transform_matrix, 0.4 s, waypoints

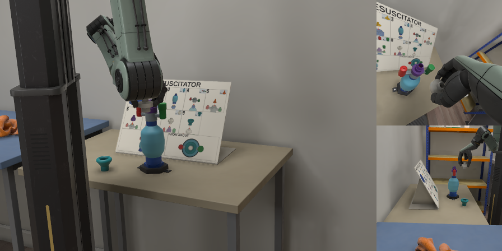R 112 234 1022, 0 -1 -100, 96 30 0, 41, tips 19 26 149, 31 85 150, 7 86 150, -13 52 67. Base. Camera 247 -1263 1328, 0 97 -25, 100 -1 -4
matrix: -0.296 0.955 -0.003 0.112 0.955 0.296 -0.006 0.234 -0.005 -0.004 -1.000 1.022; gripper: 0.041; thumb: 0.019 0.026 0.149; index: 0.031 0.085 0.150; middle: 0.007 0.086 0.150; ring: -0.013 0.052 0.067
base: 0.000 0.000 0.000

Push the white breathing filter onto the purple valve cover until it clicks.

matrix: -0.560 0.828 0.005 0.122 0.828 0.560 -0.003 0.284 -0.005 0.002 -1.000 1.062; gripper: 0.026; thumb: 0.023 0.057 0.140; index: 0.029 0.068 0.146; middle: 0.007 0.070 0.145; ring: -0.013 0.052 0.068
